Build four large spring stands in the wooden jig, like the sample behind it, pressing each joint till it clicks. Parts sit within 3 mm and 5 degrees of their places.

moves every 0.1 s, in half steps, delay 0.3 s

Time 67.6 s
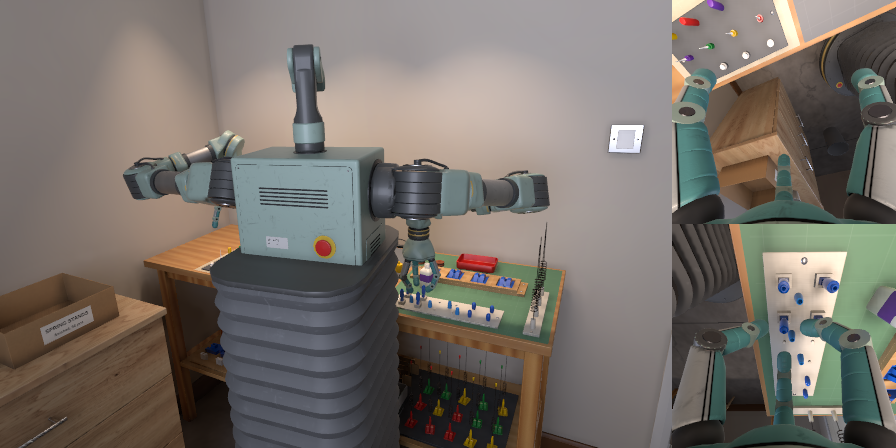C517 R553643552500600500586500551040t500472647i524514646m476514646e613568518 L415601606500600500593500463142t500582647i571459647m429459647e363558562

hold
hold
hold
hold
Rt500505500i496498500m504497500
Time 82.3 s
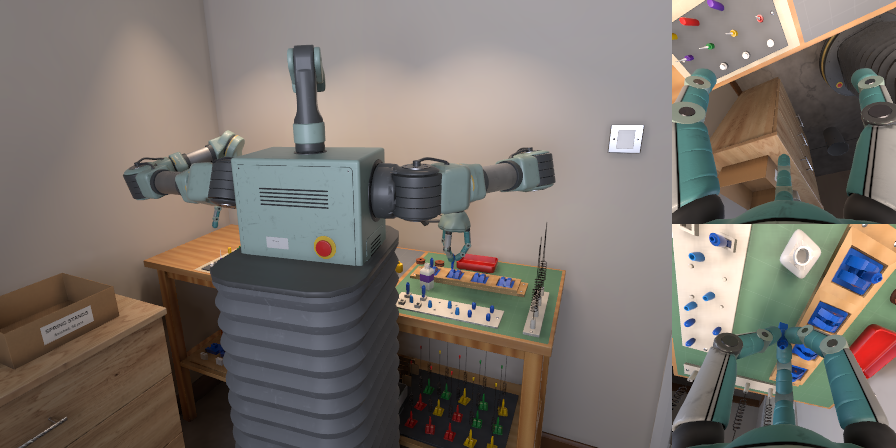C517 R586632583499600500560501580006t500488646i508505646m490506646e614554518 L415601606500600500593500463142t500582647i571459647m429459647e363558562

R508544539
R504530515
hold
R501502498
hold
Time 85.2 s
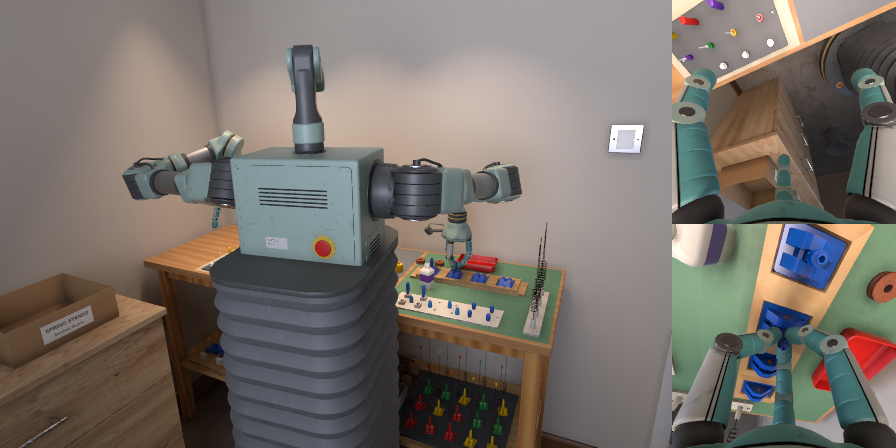C517 R591646600500600501564500577005t500489645i508505645m491505645e601565533 L415601606500600500593500463142t500582647i571459647m429459647e363558562

R502498496
hold
hold
hold
R500500496
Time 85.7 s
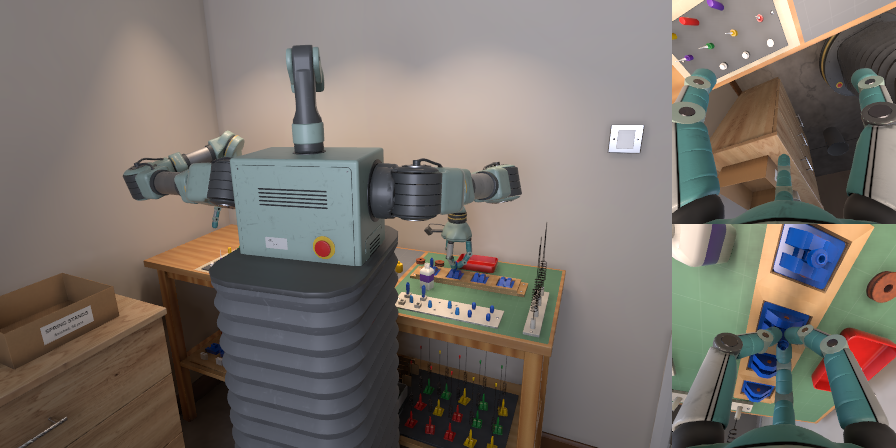C517 R592647600500600501564500577005t500489645i508504645m491505645e601565533 L415601606500600500593500463142t500582647i571459647m429459647e363558562

R500500496498500499500t500515492i480489486m520489487
Rt500505498i494496497m506496497
R500498496t500499500i501500500m499500500
Rt500498500i502501500m498501500
R500492496t500497499i502502499m498501499
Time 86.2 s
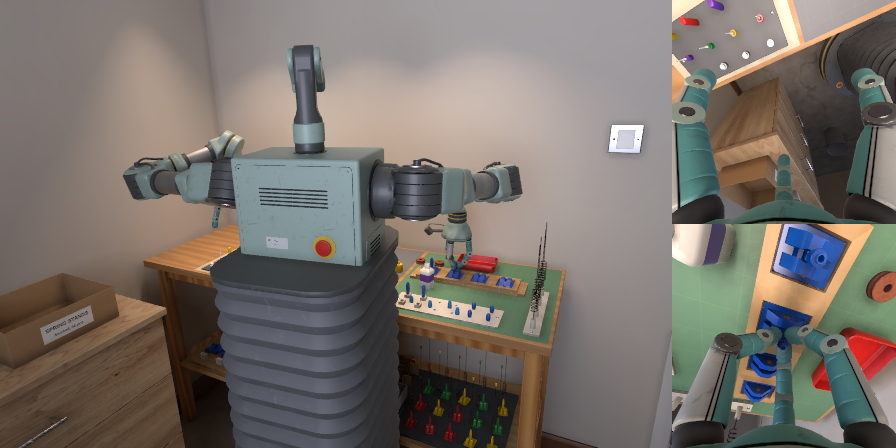C517 R592646600500600501564500577005t500488645i508505645m491506645e602565533 L415601606500600500593500463142t500582647i571459647m429459647e363558562

R500478496t500496500i504502500m496502500
R502460492500502500500t500491500i510506500m492505500
R501442480500508500500t500493501i508505501m493504501
R496434462500520500500t500495501
R485442430500544500500m497501501
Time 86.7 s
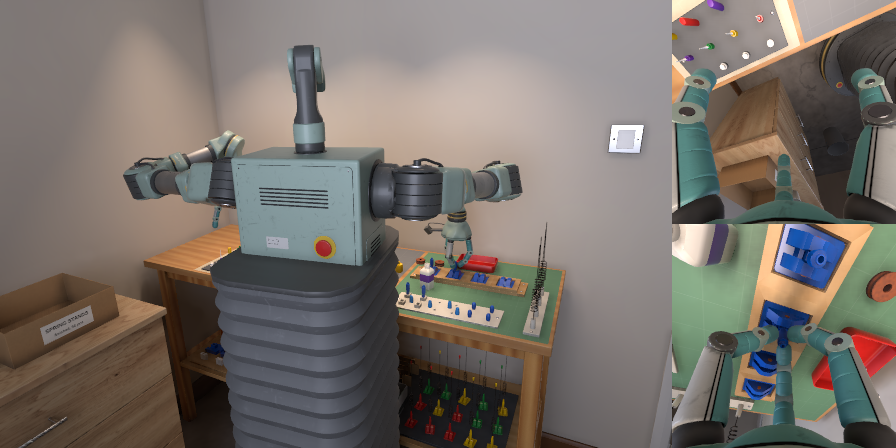C517 R591645600500600500564500577014t500484645i512507645m487508645e601564533 L415601607500600500593500463142t500582647i571459647m429459647e363558562

R471454404500566500500
R455468391499582502500
R444478395499588502500
R432484407499592502500
R423488420500592500500
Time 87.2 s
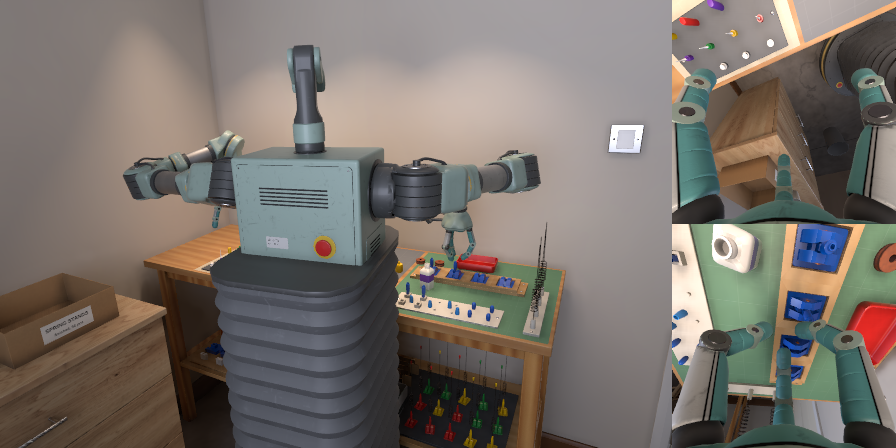C517 R589634589500600500581500558029t500477646i519511646m480511647e609557525 L415601606500600500593500463142t500582647i571459647m429459647e363558562

R414490434500594500500
R405492447500592500500
R395498460499594502500
R389504473499590502500e462548546
R388514488500586500500
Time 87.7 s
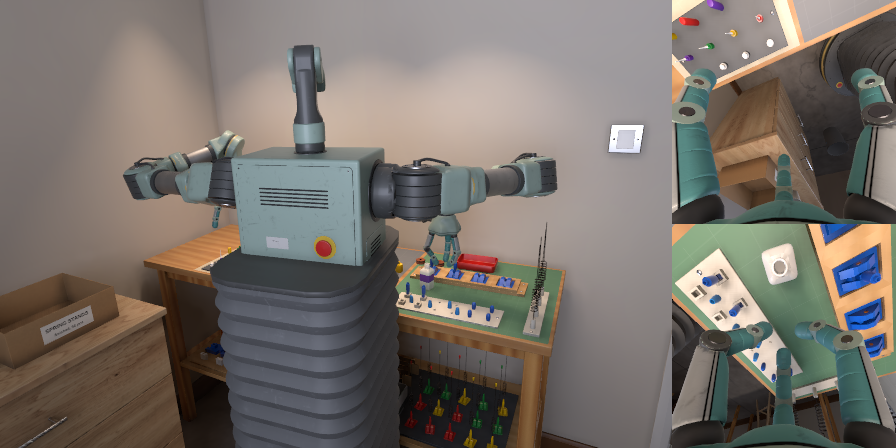C517 R574632572500600500600500499029t500477646i519511646m480511647e615558517 L415601606500600500593500463142t500582647i571459647m429459647e363558562

R396530498500574500500
R422548504500552500500
R452560503500532500500
R479546501
hold
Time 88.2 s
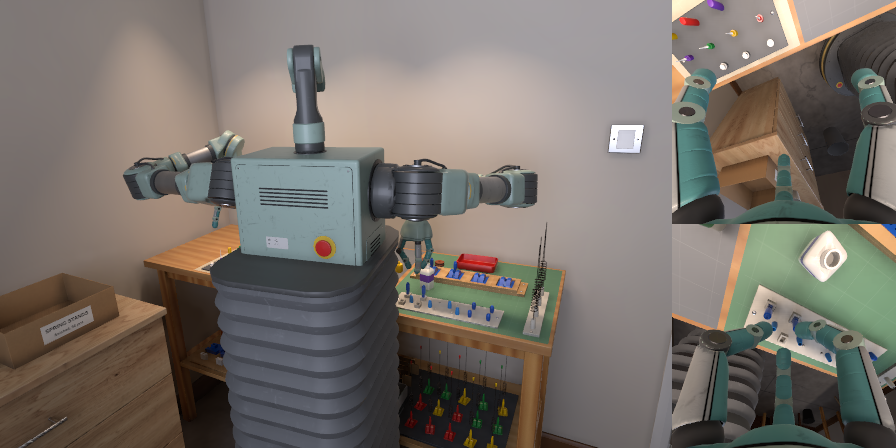C517 R552635569500600500582500443029t500477646i519511646m480511647e608566525 L415601606500600500593500463142t500582647i571459647m429459647e363558562

hold
hold
hold
R501502498
R501516498
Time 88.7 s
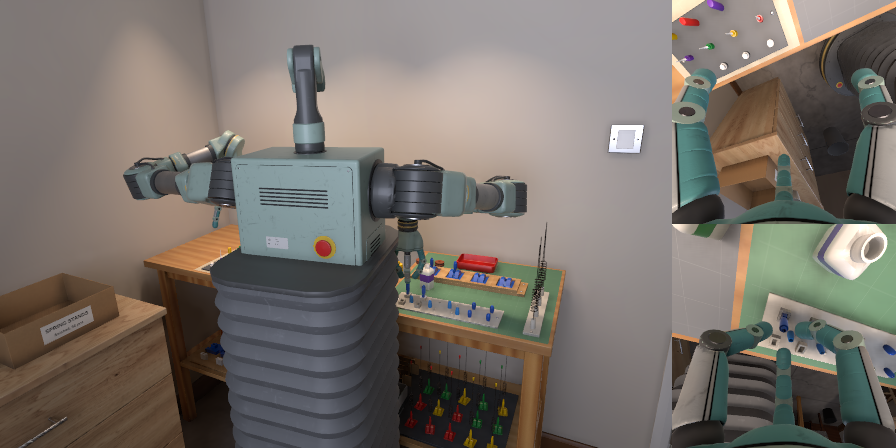C517 R548642569500600500576500436029t500477646i519511646m480511647e604573528 L415601606500600500593500463142t500582647i571459647m429459647e363558562

R503532499501500503500
R503540499
R503536499
R501524498
hold
hold
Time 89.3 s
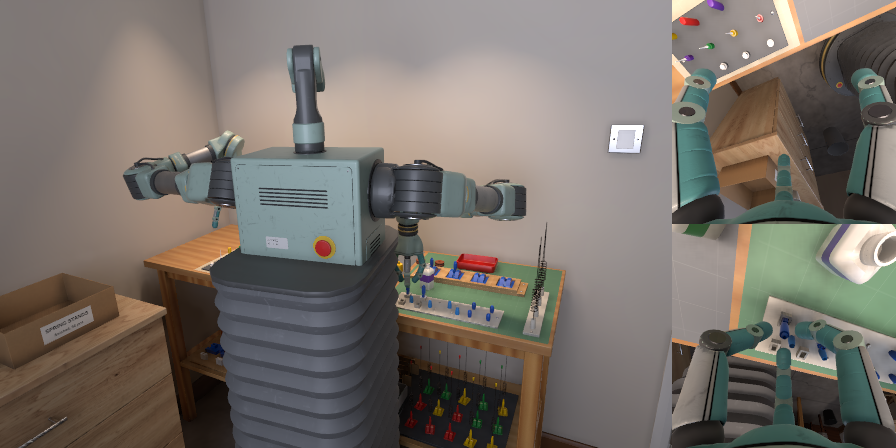C517 R548646570500600500577500436029t500477646i519511646m480511647e604576527 L415601606500600500593500463142t500582647i571459647m429459647e363558562

hold
hold
Rt500504500i497498500m504498500
hold
Rt500504500i496498500m505498500
Rt500504500i496498500m505498500
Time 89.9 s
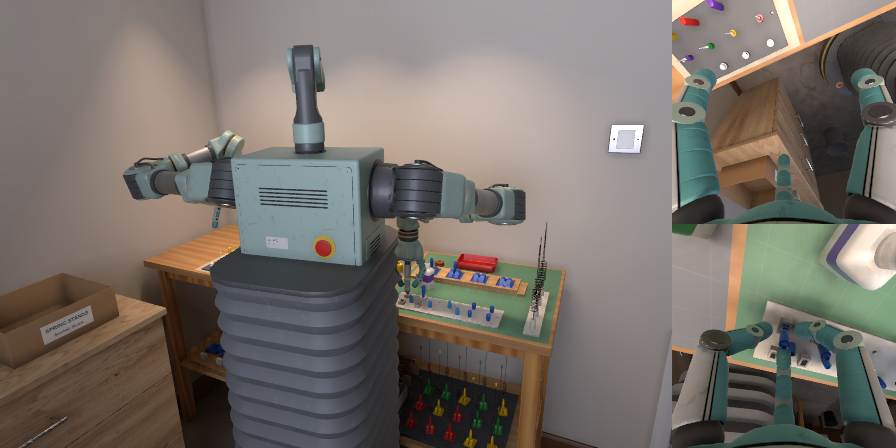C517 R548649570499600500577501436029t500477646i519511646m480511647e603578527 L415601606500600500593500463142t500582647i571459647m429459647e363558562

Rt500504500i496498500m505498500
Rt500504500i496498500m505497500
Rt500504500i496498500m505497500
Rt500504500i496498500
Rt500504500i496498500
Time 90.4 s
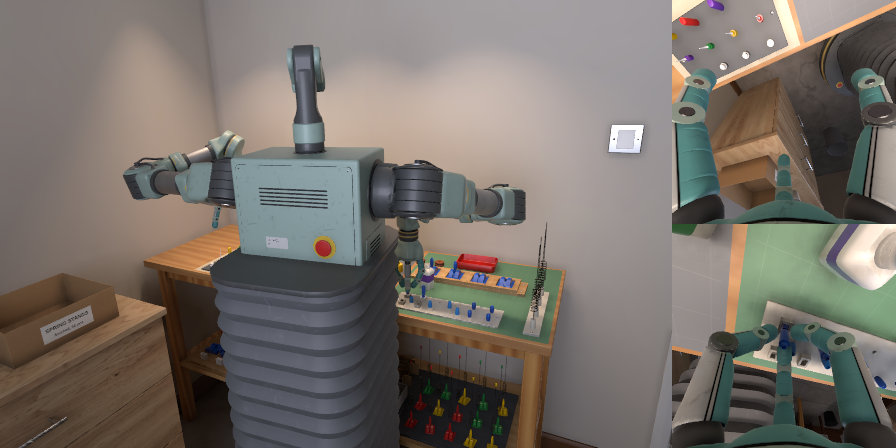C517 R548649570499600500577501436015t500484646i514508646m487508647e603578527 L415601606500600500593500463142t500582647i571459647m429459647e363558562

Rt500503498i495497497m506496496
Rt500508495i489493492m513492491
Rt500512492i484490488m518489487
Rt500512493i484491490m517491489
Ri485492491m516491490
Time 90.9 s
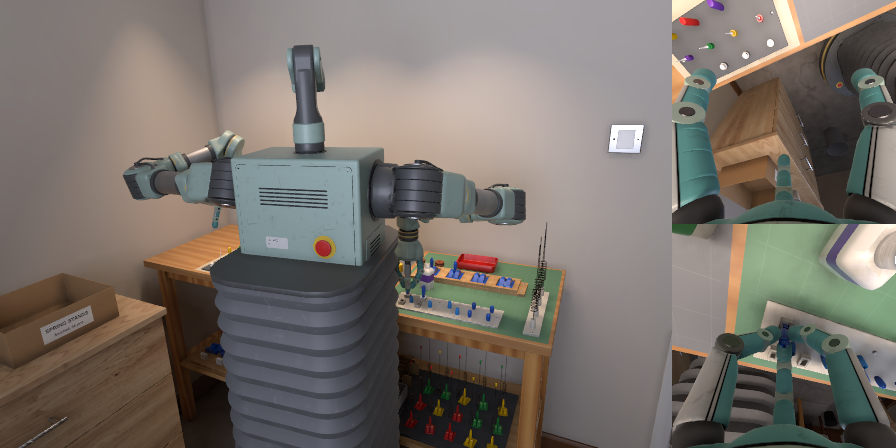C517 R548649570499600500577501436009t500488647i511507647m490506647e603578527 L415601606500600500593500463142t500582647i571459647m429459647e363558562

hold
hold
R501486498
R501468498
R502442496
R504416495
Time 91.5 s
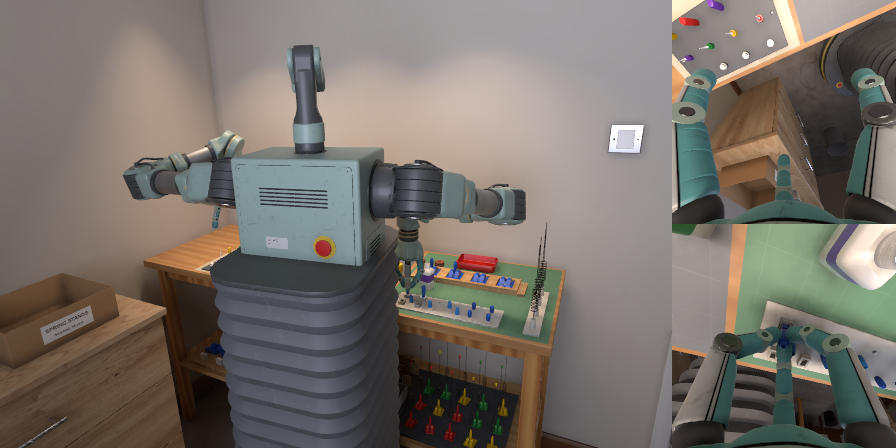C517 R548649570499600500577501436006t500488645i510506645m491505646e603578527 L415601606500600500593500463142t500582647i571459647m429459647e363558562

R521406494
R546410496
R579430498
R609456504
R628480511
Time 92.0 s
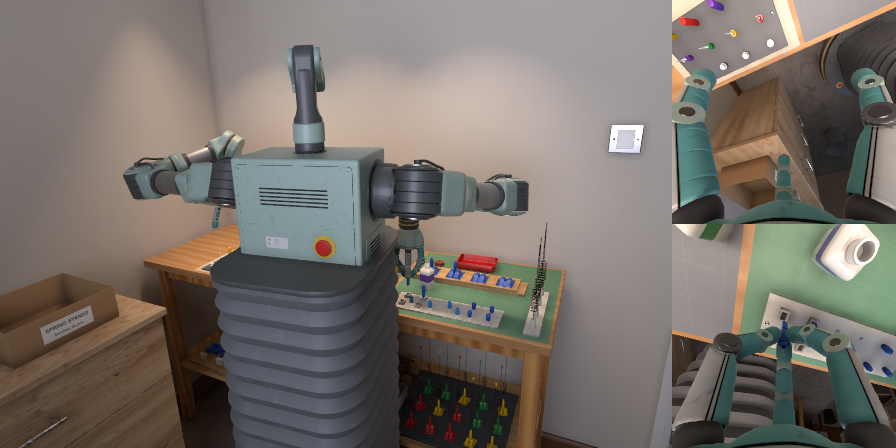C517 R549638570499600500577501436006t500488645i510506645m492505646e605571527 L415601606500600500593500463142t500582647i571459647m429459647e363558562

R637496520
R637506529
R635510539
R633514547
R629518554
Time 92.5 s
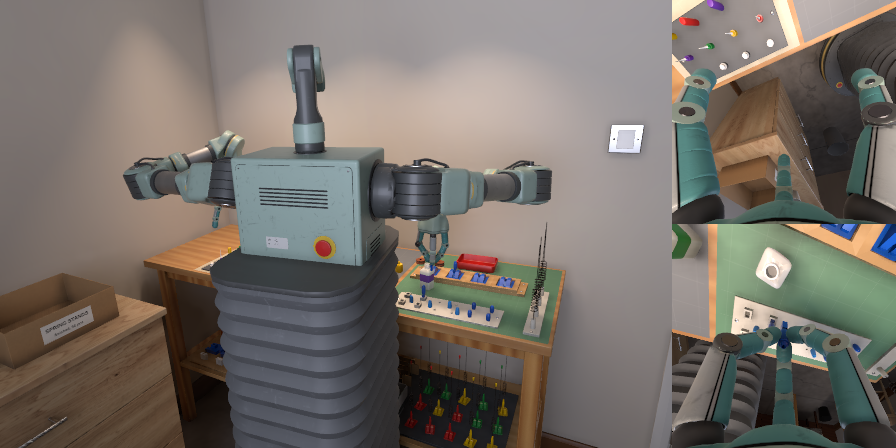C517 R569629571499600500577501436006t500488645i510506645m492505646e614563517 L415601606500600500593500463142t500582647i571459647m429459647e363558562

R622522559
R615528565
R594534559
R566540543
R536536526
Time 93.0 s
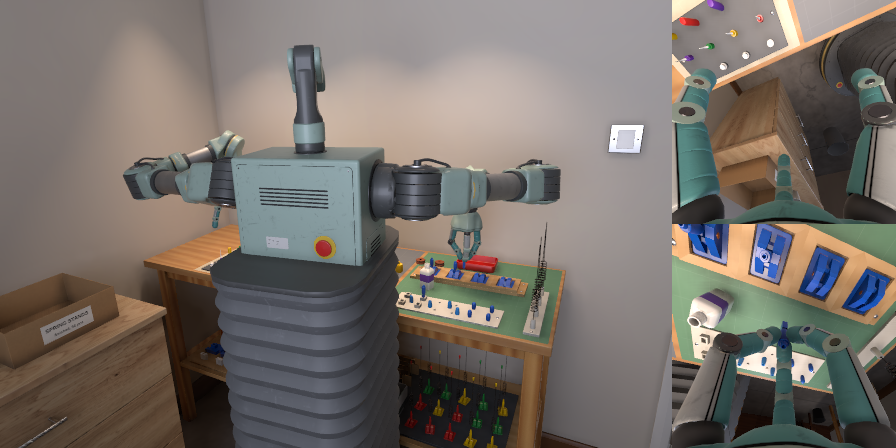C517 R596633581499600500576501436006t500488645i510506645m492505646e616562514 L415601606500600500593500463142t500582647i571459647m429459647e363558562

R516524512
hold
hold
hold
hold
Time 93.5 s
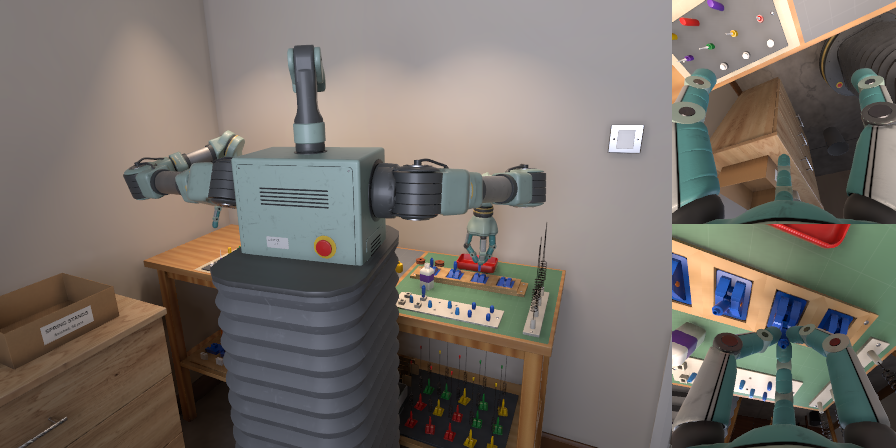C517 R609640590499600500577501436006t500488645i510506645m492505646e612565521 L415601607500600500593500463142t500582647i571459647m429459647e363558562

R500500496501504498500t500518490i477488484m522487484
R498502495501510498500t500521487i474486479m526484479
R499506493501514498500i473486479
R500508496m527484478
R500510496i474485480
R502512496
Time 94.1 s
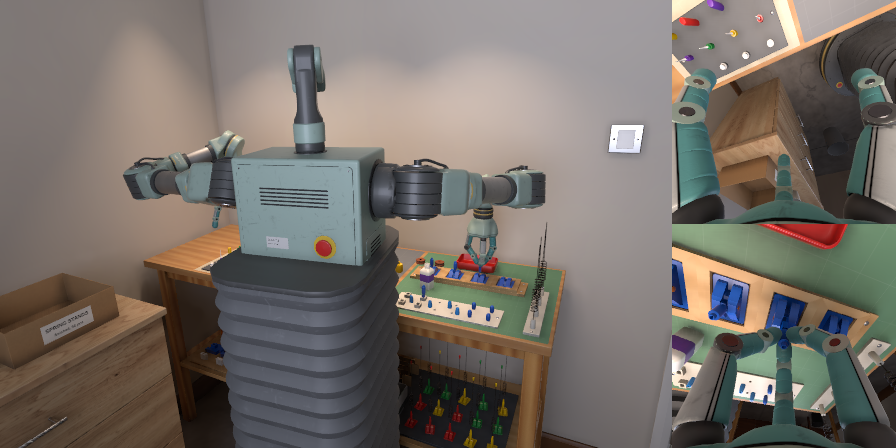C517 R609641590500600500575500433005t500489645i509506645m492505645e611566521 L415601606500600500593500463142t500582647i571459647m429459647e363558562

R499514497
R499514497
R499514497
R502512496
R502512496
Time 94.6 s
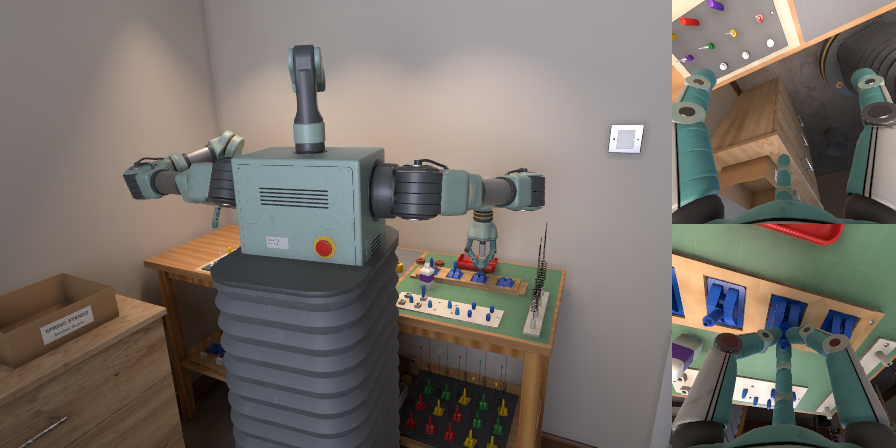C517 R609644590500600500572500431005t500489645i509506645m492505645e611567521 L415601606500600500593500463142t500582647i571459647m429459647e363558562

R502512496
R502514496
R501516494
R501520494
R502524492
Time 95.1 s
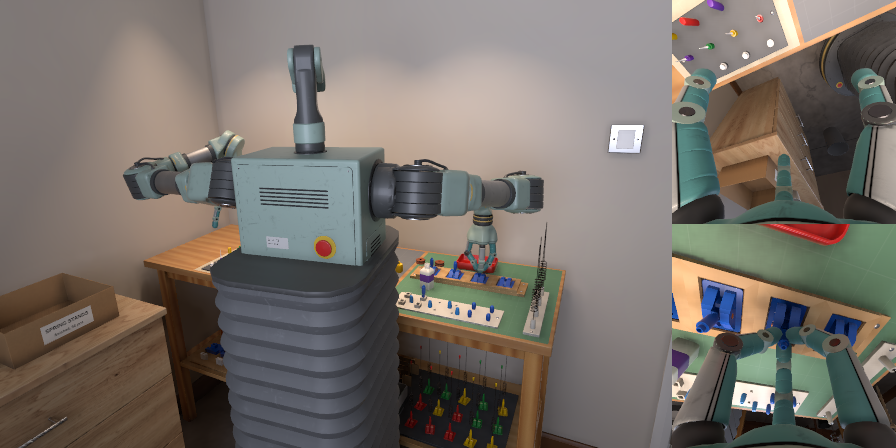C517 R609646590500600501572500431005t500489645i509506645m492505645e611569521 L415601606500600500593500463142t500582647i571459647m429459647e363558562

R503528493
R503530493
R501500498
hold
R501500498
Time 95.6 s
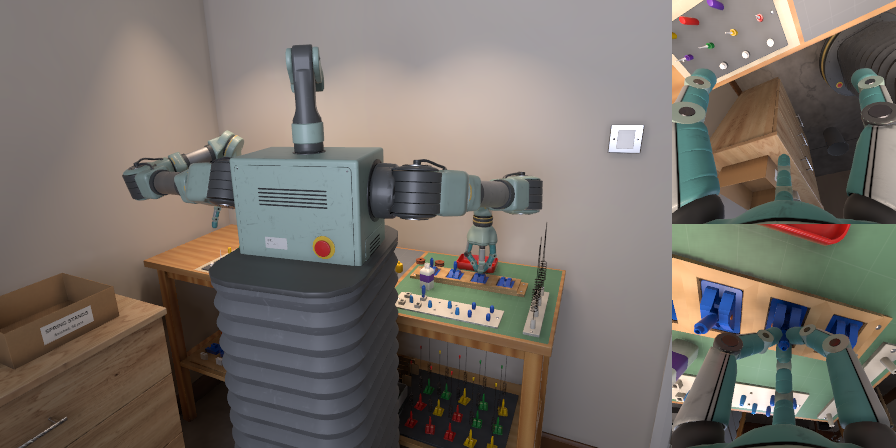C517 R609647590500600501572501431005t500489644i509506645m492505645e610570521 L415601606500600500593500463142t500582647i571459647m429459647e363558562

hold
hold
hold
R500500496t500513493i482489488m519489487
Rt500503499i495497498m505497498
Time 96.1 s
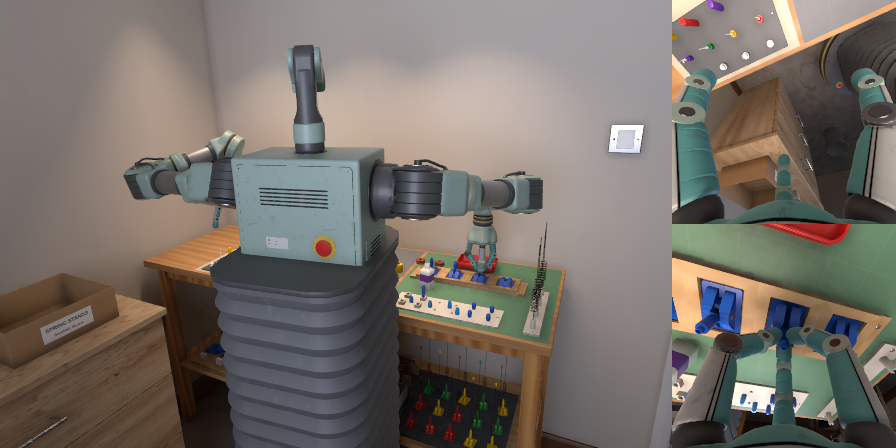C517 R609647590500600501572500431005t500489644i509506645m491505645e610569521 L415601607500600500593500463142t500582647i571459647m429459647e363558562

R500498496t500499500i501500500m499500500
R500496496t500498500i502501500m498501500
R500482496t500497499i502502499m497501499
R500464496t500495500i504503500m494503500
R496444489t500491500i507504500m491505500
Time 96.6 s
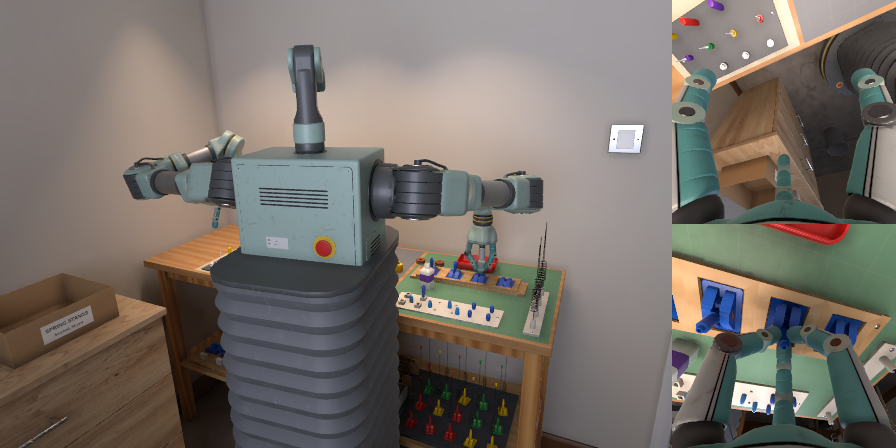C517 R609647590500600501572500431008t500487645i511507646m490506646e611569521 L415601606500600500593500463142t500582647i571459647m429459647e363558562

R486434478t500493502i507503502
R461442452i505502501
R437456429t500498501i503501501m498502501
R410472414
R396484412
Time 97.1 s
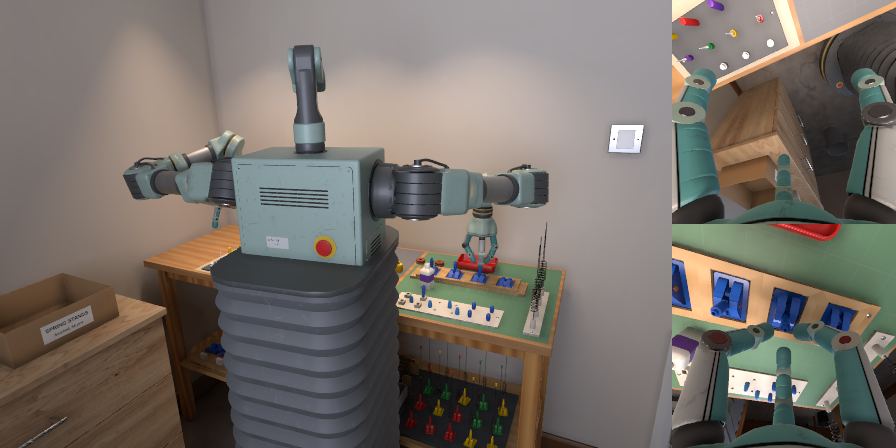C517 R608640589500600501572500431024t500479645i517510646m482510646e613565519 L415601606500600500593500463142t500582647i571459647m429459647e363558562

R386492418
R378496425
R373500436
R370504448
R373512459
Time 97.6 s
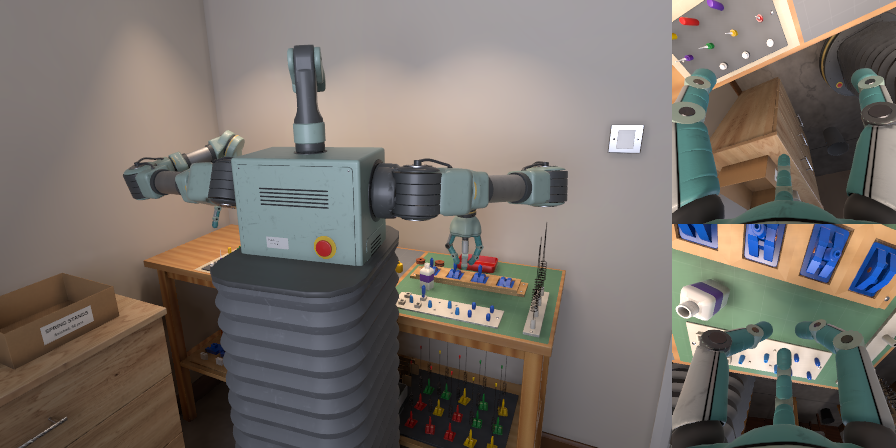C517 R589634573501600501572500431029t500477646i519511646m480512647e619562510 L415601606500600500593500463142t500582647i571459647m429459647e363558562

R385520471
R414536480
R446546492
R474538494
hold
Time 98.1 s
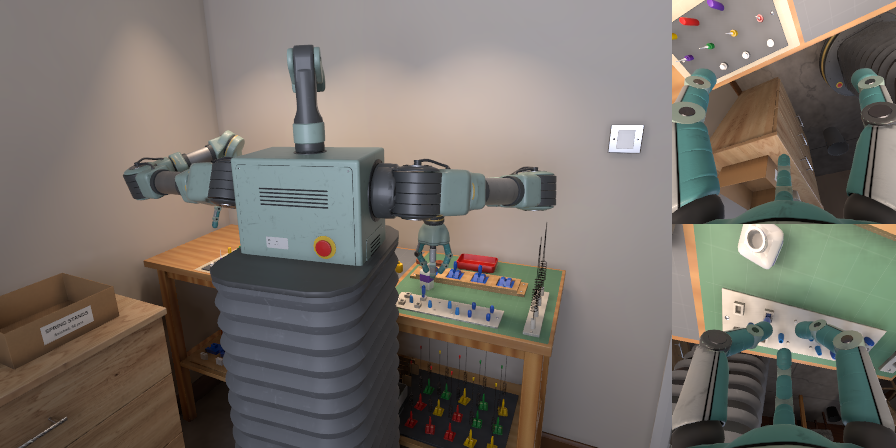C517 R564636564501600501572500431029t500477646i519511646m480512647e615566515 L415601606500600500593500463142t500582647i571459647m429459647e363558562

R499506497500500500500
hold
hold
hold
R501514498
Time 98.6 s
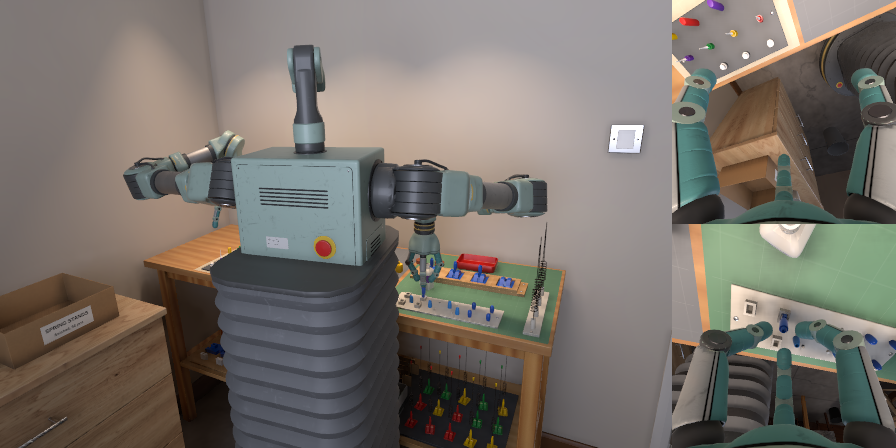C517 R559642563500600500572500431029t500477646i519511646m480512647e612571518 L415601606500600500593500463142t500582647i571459647m429459647e363558562

R503530499499502502500
R503540499
R501536498
R501522498
hold
R501502498
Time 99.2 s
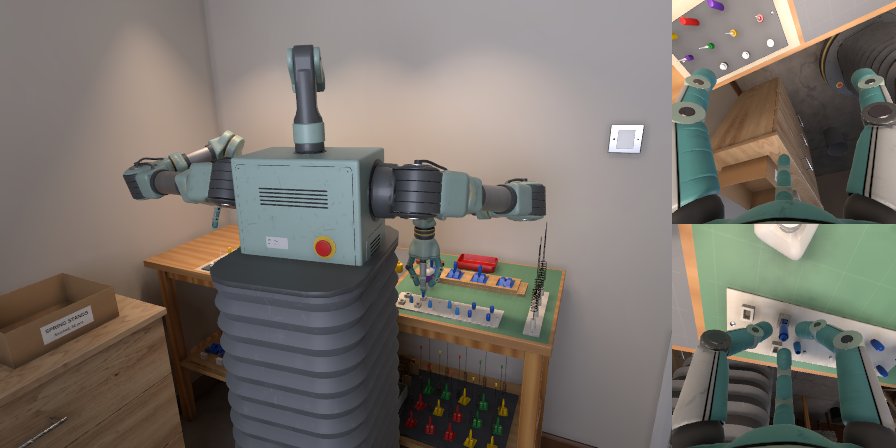C517 R559646564500600500572500430029t500477646i519511646m480512647e611573518 L415601606500600500593500463142t500582647i571459647m429459647e363558562

hold
hold
Rt500504500i496498500m505497500
hold
Rt500504500i496498500
Rt500504500i496497500m505497500
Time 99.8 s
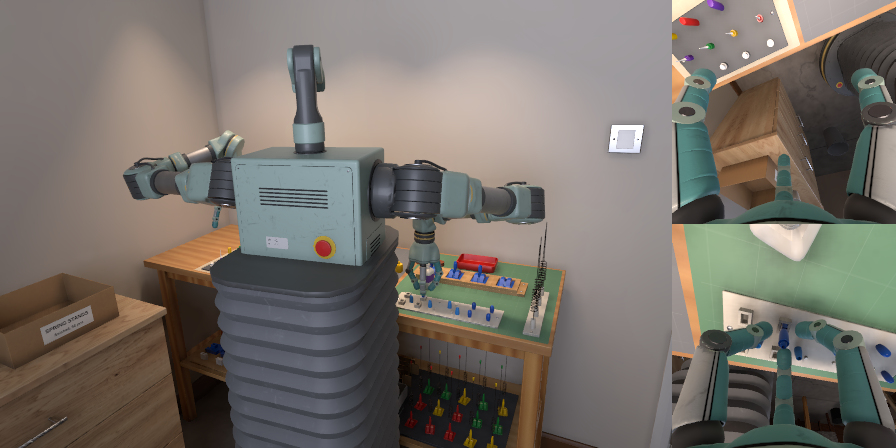C517 R559649564500600500572500430029t500477646i519511646m480512647e611575518 L415601606500600500593500463142t500582647i571459647m429459647e363558562

Rt500504500i496497500m505497500
Rt500504500i496497500m505497500
Rt500504500i496498500m505497499
Rt500504500i496498500
Ri498499500m501499500
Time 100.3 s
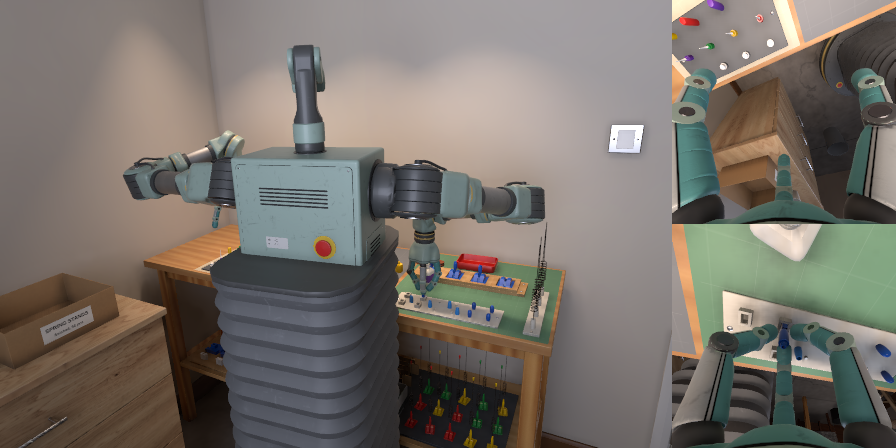C517 R559649564500600500572500430016t500483646i514508647m487508647e611575518 L415601606500600500593500463142t500582647i571459647m429459647e363558562

Rt500504498i493496496m507496496
Rt500509494i487492491m514492491
Rt500512493i483490488m518489488
Rt500512493m517490489
Ri485492490
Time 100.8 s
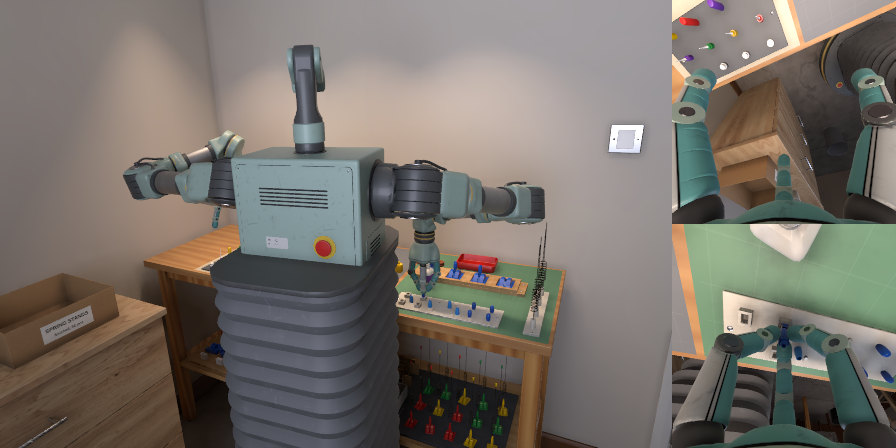C517 R559649564500600500572500430009t500487647i511506647m490506647e611575518 L415601606500600500593500463142t500582647i571459647m429459647e363558562

Rm516491490
R501496498
R501486498
R501466498
R505448498
R513434500
R538436505
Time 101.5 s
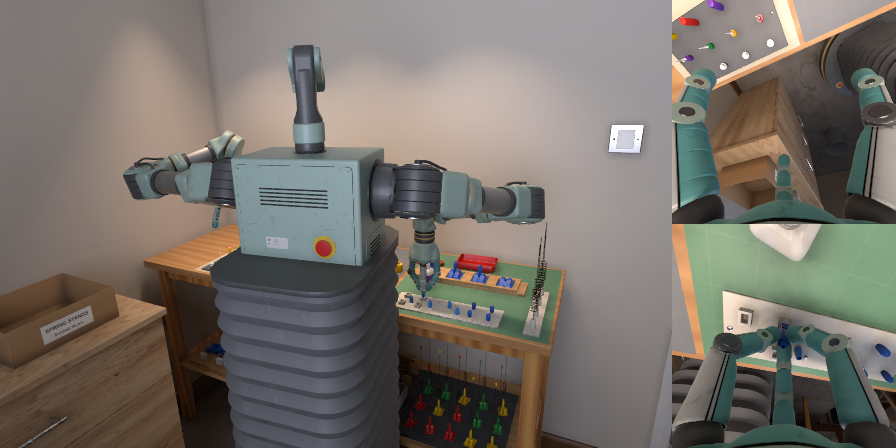C517 R559649564500600500572500430006t500488645i510505645m491505646e611575518 L415601606500600500593500463142t500582647i571459647m429459647e363558562

R571446514
R602462523
R624474529
R632484531
R636490531
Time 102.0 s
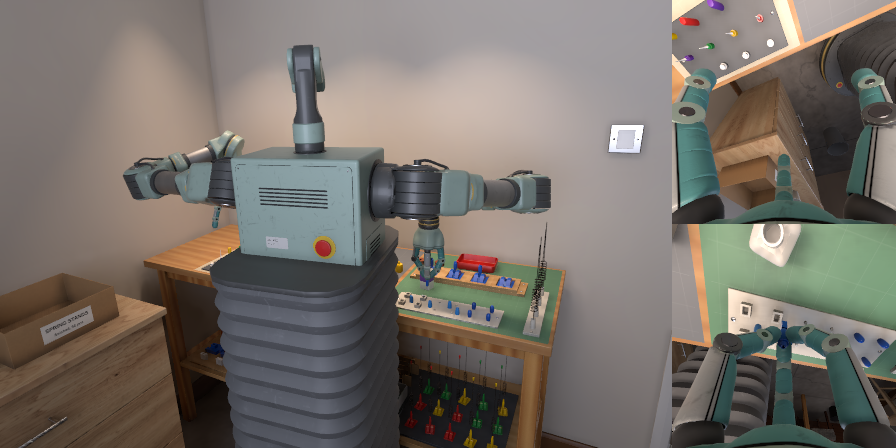C517 R564638565500600500572500430006t500488645i510505645m491505646e614567517 L415601606500600500593500463142t500582647i571459647m429459647e363558562

R636494531
R636496531501500498500
R635496532
R636498531
R633502529
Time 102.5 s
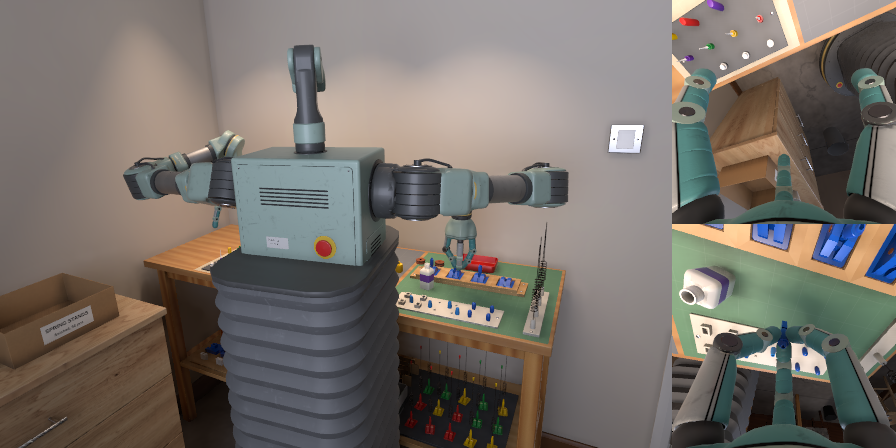C517 R590635571499600499572500430006t500488645i510505645m491505646e619562508 L415601606500600500593500463142t500582647i571459647m429459647e363558562

R626508528
R605516522
R574528516
R543530508
R519522502
